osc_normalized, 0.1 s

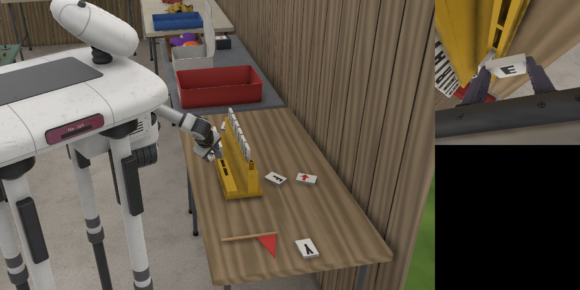R 675 181 124, 48 32 -82, -86 -1 -51, 55. Base. Camera -350 -1081 1120, 55 66 -51, 76 -65 -2

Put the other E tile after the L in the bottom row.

[0.040, 0.008, 0.061, -0.218, -0.073, 0.108, 0.18, 0.000, 0.000, 0.000]
